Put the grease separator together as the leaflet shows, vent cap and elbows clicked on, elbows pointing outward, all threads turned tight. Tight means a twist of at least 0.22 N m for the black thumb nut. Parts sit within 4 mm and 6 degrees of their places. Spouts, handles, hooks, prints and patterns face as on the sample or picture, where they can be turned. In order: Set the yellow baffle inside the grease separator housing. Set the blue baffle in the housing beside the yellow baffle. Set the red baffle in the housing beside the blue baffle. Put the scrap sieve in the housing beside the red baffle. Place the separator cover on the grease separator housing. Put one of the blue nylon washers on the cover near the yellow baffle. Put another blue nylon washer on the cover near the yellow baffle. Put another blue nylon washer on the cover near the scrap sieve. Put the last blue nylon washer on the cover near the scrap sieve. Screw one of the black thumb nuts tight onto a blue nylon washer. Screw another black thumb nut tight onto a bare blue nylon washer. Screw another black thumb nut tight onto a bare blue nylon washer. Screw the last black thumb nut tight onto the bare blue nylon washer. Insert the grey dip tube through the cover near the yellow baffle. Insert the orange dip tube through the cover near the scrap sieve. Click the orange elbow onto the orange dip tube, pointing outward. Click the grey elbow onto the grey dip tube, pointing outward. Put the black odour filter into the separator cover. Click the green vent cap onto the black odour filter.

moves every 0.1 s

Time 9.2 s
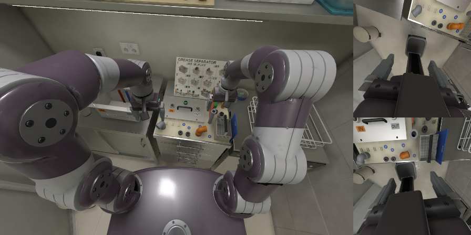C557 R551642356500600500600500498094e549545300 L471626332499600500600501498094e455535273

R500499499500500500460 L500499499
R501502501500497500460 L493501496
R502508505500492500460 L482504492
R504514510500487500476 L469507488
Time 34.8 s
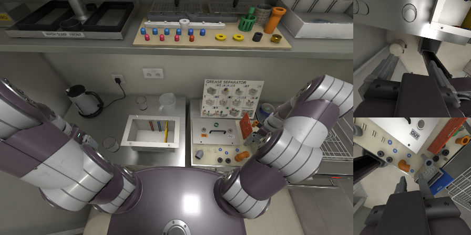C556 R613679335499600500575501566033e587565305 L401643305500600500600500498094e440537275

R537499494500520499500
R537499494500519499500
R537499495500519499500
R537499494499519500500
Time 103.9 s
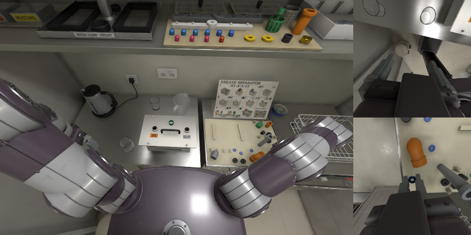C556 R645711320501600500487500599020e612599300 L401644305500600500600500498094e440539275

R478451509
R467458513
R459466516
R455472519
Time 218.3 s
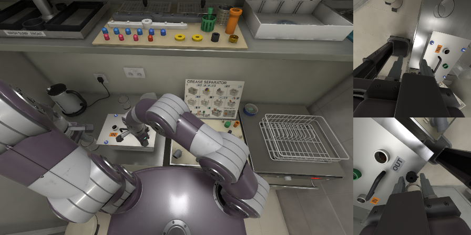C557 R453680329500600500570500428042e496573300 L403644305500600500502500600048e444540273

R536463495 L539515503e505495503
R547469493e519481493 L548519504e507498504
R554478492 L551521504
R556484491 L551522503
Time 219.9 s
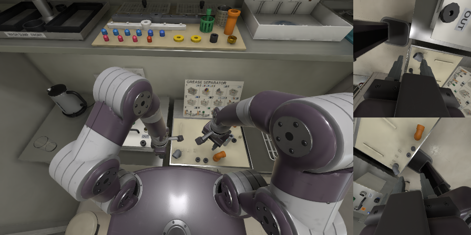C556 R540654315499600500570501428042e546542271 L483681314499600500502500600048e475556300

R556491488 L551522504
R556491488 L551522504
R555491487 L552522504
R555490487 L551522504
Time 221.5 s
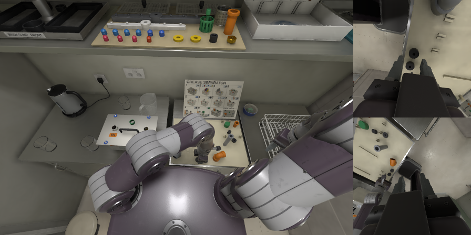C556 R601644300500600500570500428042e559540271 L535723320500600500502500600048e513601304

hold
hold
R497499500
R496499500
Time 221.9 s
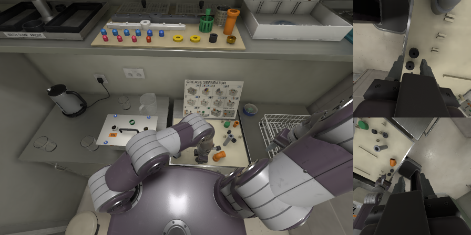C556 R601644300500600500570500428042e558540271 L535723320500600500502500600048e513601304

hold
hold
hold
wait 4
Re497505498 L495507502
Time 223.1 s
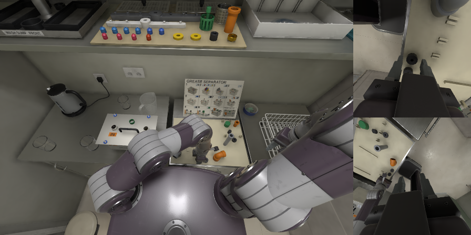C556 R600642301500600500570500428042e557540270 L533729321500600500502500600048e513606306

L500516500
L500509500
hold
hold
hold
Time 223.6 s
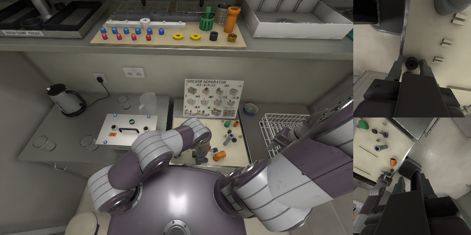C556 R600642301500600500570500428042e557540270 L533734321500600500502500600048e513611306

hold
L499499499500500500460
L499499499500500500460
L499499499500500500460
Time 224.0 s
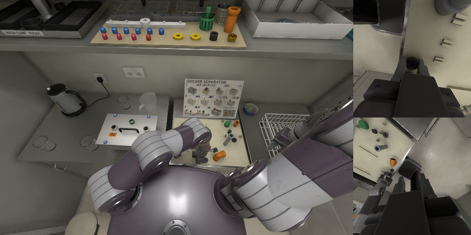C556 R600642301500600500570500428042e557540270 L533734321500600500502500600032e513611306

L499500500500500500490
L499500500500500500490
L499499500501500500490
hold
L499500499500500500500
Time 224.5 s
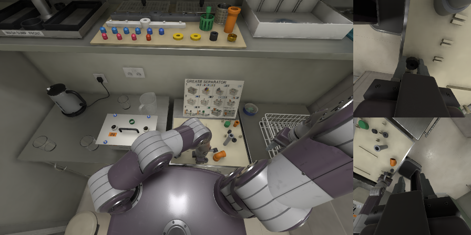C556 R600642301500600500570500428042e557540270 L533734321500600500502500600032e513611306

hold
hold
hold
L498485500
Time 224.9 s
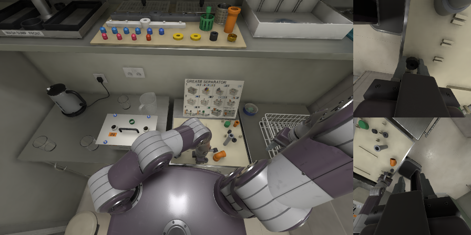C556 R600642301500600500570500428042e557540270 L533734321500600500502500600032e513611306

L496469501500499500500
L491456503500497500500
L483450506500494500500
L475449510500491500500
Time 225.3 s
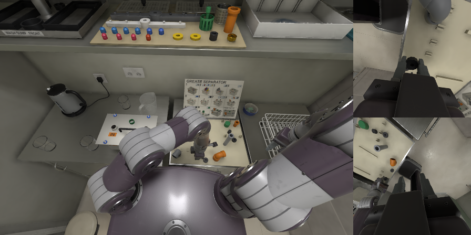C556 R600642301500600500570500428042e557540270 L528715323501600501496499600032e509595307

R498499499 L468453513499488501500
L462458516499486501500
L458463518500485501500
L455467519500484501500
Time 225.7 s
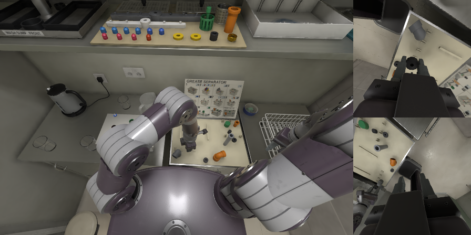C556 R600642301500600500570500428042e557540270 L513698329501600500476500597032e497578309

L453471520500483501500
L451474520500482501500
L450476521500481501500
L449478522500481501500
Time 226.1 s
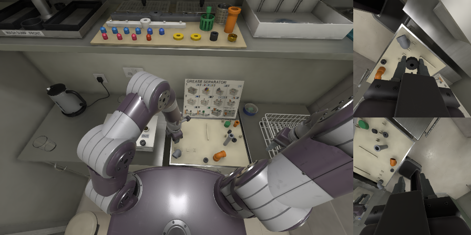C556 R600642301500600500570500428042e558540270 L496689337501600500455500589032e482568313

L448480522500481501500
L447482522500481501500
L447483522500481501500
L447484522500481501500
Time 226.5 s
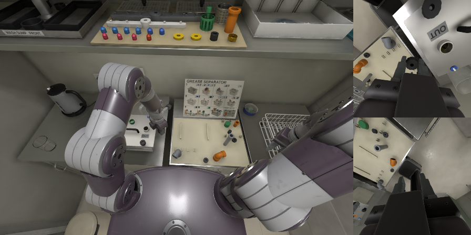C556 R600642301500600500570500428042e558540270 L475682346501600500433501574032e466562315

L447485522500481501500
L447485523501480501500
L447485522501480501500
L447484523500481501500
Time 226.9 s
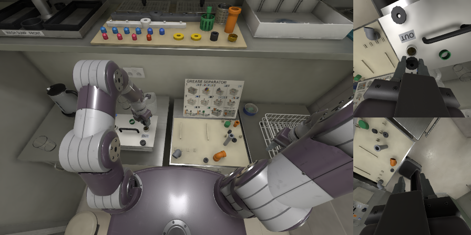C557 R600642300500600500570500428042e558540270 L450675356501600500413501549032e453560316

L447485522500481501500
L447485522500480501500
L447485522500480501500
L448484523500481501500
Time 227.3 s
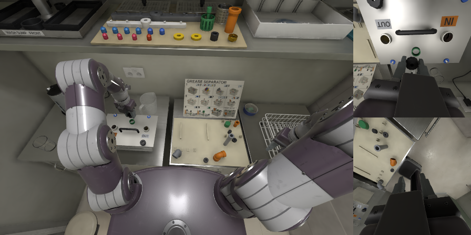C557 R600642300500600500570500428042e558540270 L429669365501600500403501523032e442562318

L448485523500481501500
L447487523501481501500
L448490522501481501500
L452500519500482501500
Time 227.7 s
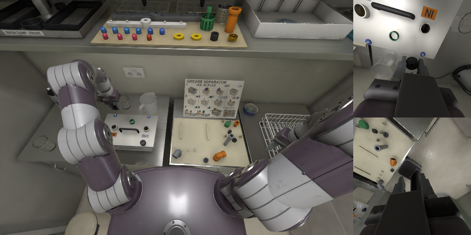C557 R600642300500600500570500428042e558540270 L410665374501600500400501500032e431567322

L460512516500485501500
L476522510501491501500
L490525504
L498517500501499500500
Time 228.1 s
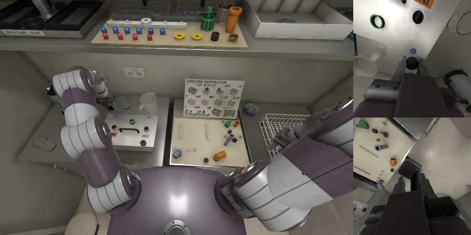C557 R601642300500600500570500428042e558540269 L399674378500600500401500486032e425577326

hold
hold
hold
hold
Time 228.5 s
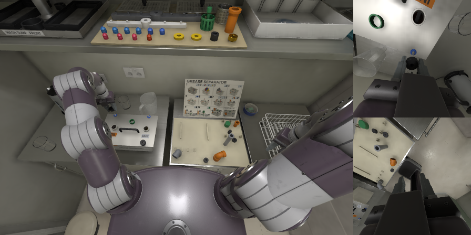C557 R600642300500600500570500428042e558540270 L399674378500600500401500485032e424578327

hold
hold
hold
hold
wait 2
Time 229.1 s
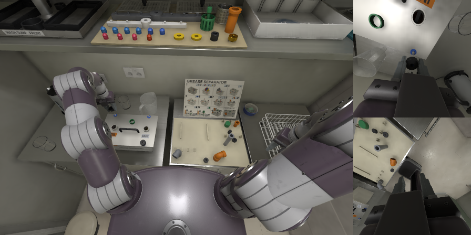C557 R600642300500600500570500428042e558540270 L399674378500600500401500485032e424578327

L501499498
hold
hold
hold
L499508497499500501500
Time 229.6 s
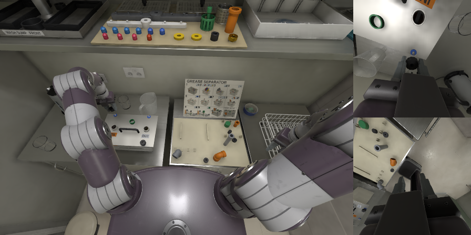C557 R600642300500600500570500428042e558540270 L399675378500600500401500485032e424577327

L498517496498500501500
L499519497
L500516498
L500512498
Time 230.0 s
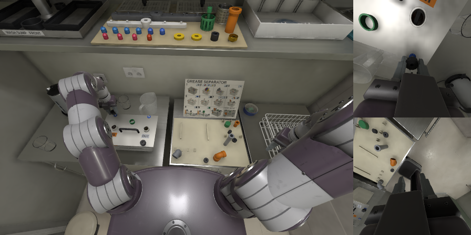C557 R600642300500600500570500428042e558540270 L399682377500600498401499485032e424582329

L500508498
L500503498
L501501498
L501500498
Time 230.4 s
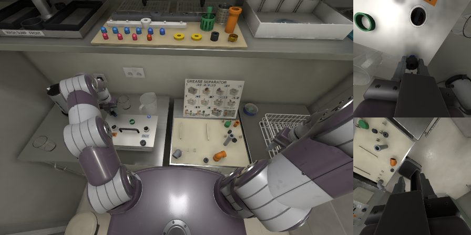C557 R600642300500600500570500428042e558540270 L399684377499600499401499485032e423583329

hold
hold
L501502498
L501504498
L501504498
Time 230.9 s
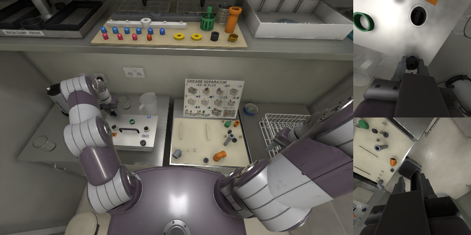C557 R600642300500600500570500428042e558540270 L399685377499600499401499485032e423584329

hold
L501500498
hold
L501500498499504500500
L501500498499523500500
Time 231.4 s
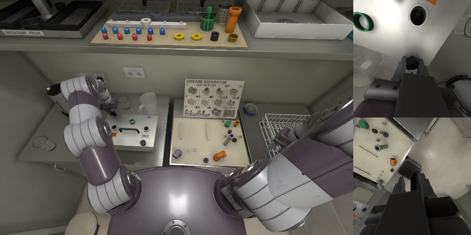C557 R600642300500600500570500428042e558540270 L398685378499600499401499487032e423585329

L501500498499544499500
L501500498499555499500
L501500498500557499500
L501500498500557499500
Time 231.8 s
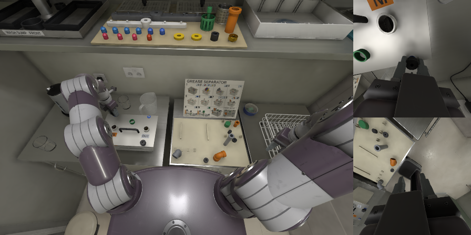C557 R600642300500600500570500428042e558540270 L398685378499600499416500555032e423585329

L501500498499557499500
L501500498499557499500
L501500497499557499500
L501500497499557499500
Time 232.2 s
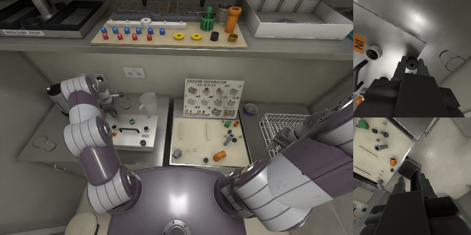C557 R600642300500600500570500428042e558540270 L399686378499600499484501599032e423584329

L501500497498557499500
L501500498498558499500
L501500498498557499500
L501500498498558499500
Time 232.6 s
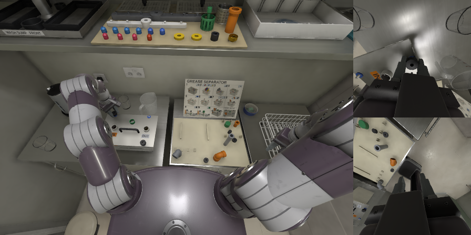C557 R600642300500600500570500428042e558540270 L399686378499600499562501578032e423584329

L500500498499558499500
L500500498499557500500
L500500498499557500500
L501500498499557500500
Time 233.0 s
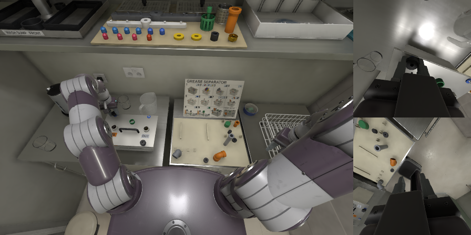C557 R600642300500600500570500428042e558540270 L398686377500600499599501517032e423585329

L501500498499558500500
L501500498499557499500
L501500498499558499500
L501500498499557499500
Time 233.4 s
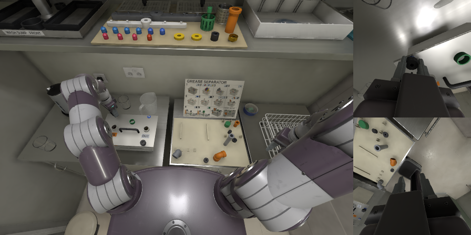C557 R600642300500600500570500428042e558540270 L398686377499600499579500439032e423585329

L501500498499557499500
L501500498499557499500
L501500498499558499500
L501500498499558499500
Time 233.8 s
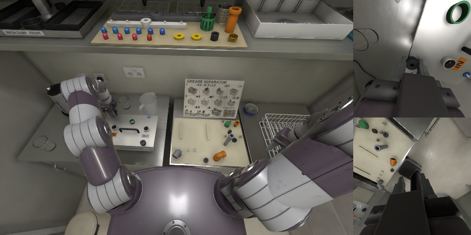C557 R600642300500600500570500428042e558540270 L398686378499600499497499400032e423584329

L501500498499557499500
L501500498498557499500
L501500498498553499500
L501500498499534500500
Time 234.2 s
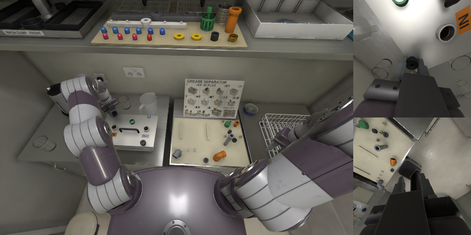C557 R600642300500600500570500428042e558540270 L398686378500600499425499433032e423585329

L501500498499513500500
hold
hold
L501500498499500500510
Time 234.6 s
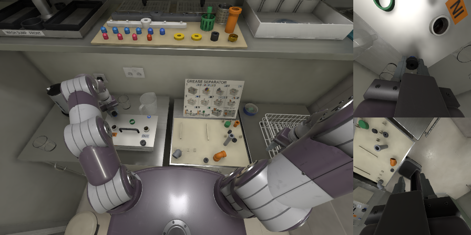C557 R600642300500600500570500428042e558540270 L398686378500600499418499443032e423585330

hold
hold
hold
L500499499500496500500
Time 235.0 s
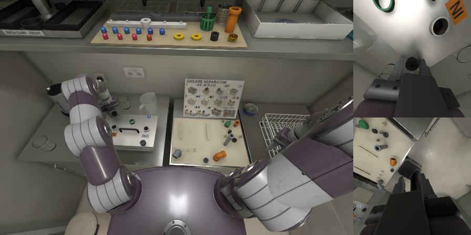C557 R600642300500600500570500428042e558540270 L399686377500600498418498443042e423585330

L500499499500477501500
L500499499500456501500
L500498499501445501500
L500499499501443501500
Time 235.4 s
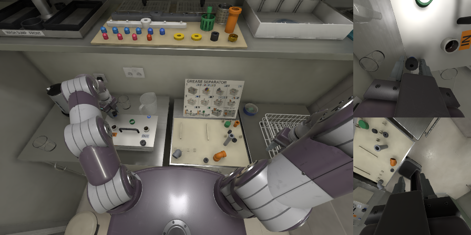C557 R600642300500600500570500428042e558540270 L398686377499600498467498406042e423585330

L500499499500443501500
L500499498500443500500
L500499498500444501500
L500499499500444501500
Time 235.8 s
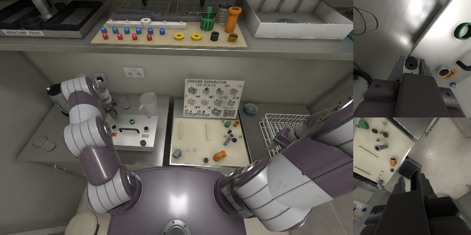C557 R600642300500600500570500428042e558540270 L398686377499600498547499412042e423585329

L501499499500443501500
L501499499500443501500
L501499499500443500500
L500499499501443500500
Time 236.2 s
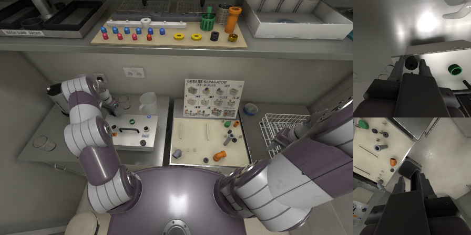C557 R600642300500600500570500428042e558540270 L399686377500600498597500474042e423585330

L500499498501443501500
L500499498500443501500
L501499499500444500500
L501499499500444500500
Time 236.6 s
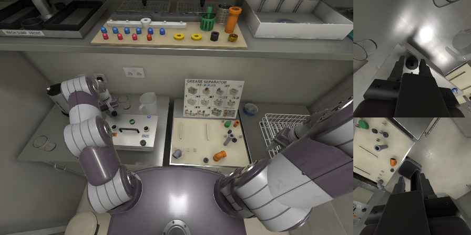C557 R600642300500600500570500428042e558540270 L399686377500600498585501553042e423585329

L501499499500443501500
L500499499500443501500
L500499499500443501500
L500499499500443501500
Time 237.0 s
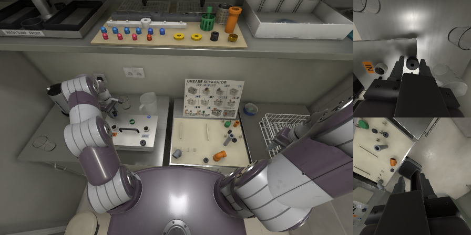C557 R600642300500600500570500428042e558540270 L399686377499600498518502598042e423585330

L501499499501444501500
L501499499501443501500
L500499499500443500500
L500499499500443500500
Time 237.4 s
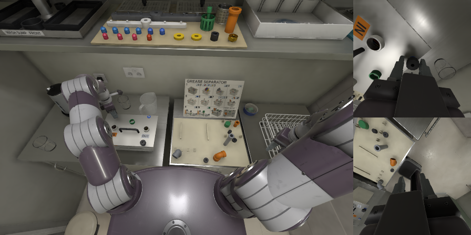C557 R600642300500600500570500428042e558540270 L399686377500600498440502580042e423585330

L500499500500444501500
L500499500500444501500
L500499499501444501500
L500499499501447501500
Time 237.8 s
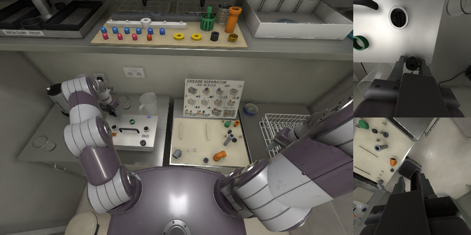C557 R600642300500600500570500428042e558540270 L399686377500600498401500512042e423585329

L500499499500466501500
L500499499500487500500
L500499499500498500500
hold
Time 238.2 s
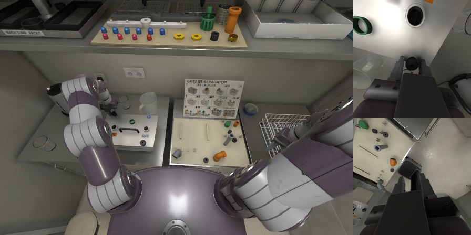C557 R600642300500600500570500428042e558540270 L398686377500600498400500491042e423585329

L501499499500500500460
hold
hold
hold
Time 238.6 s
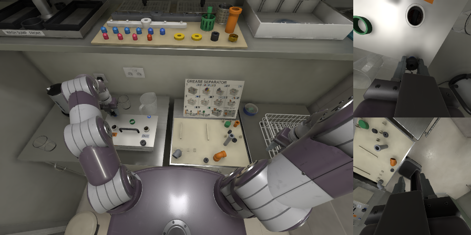C557 R601642300500600500570500428042e558540270 L399686377500600498400500491032e423585330

L501499498500504500500
L501499498500523500500
L501499498500544500500
L501499498500555499500
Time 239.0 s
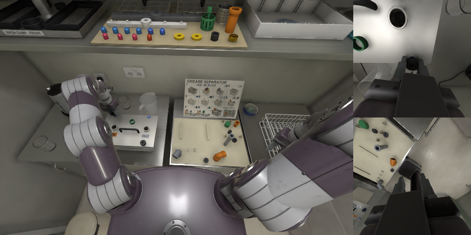C557 R601642300500600500570500428042e558540270 L399686377499600498405500532032e423585329

L501499498500557499500
L501499498500557499500
L501499498499557499500
L502499498499557499500
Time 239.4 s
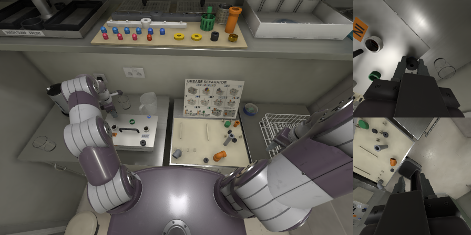C557 R600642300500600500570500428042e558540270 L398686377499600499460501592032e423585329

L502499498499556498500
L502499498499556498500
L501499498499556499500
L501499497499557499500
